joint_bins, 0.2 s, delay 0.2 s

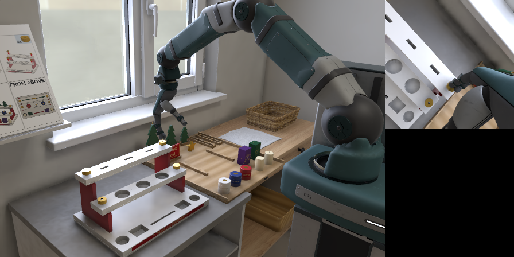R joints 95 47 74 59 -10, 21 -562 1040, -6 59 -80, 8 -80 -60, 96, tips 15 -12 123, 24 106 124, 6 107 125. Torso joints 740. Base. Camera 763 197 1439, -70 -63 -35, -68 73 3

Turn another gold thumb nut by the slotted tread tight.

127 133 119 132 39 255 128 128 128 128 128 128 128 128 128 128 128 128 128
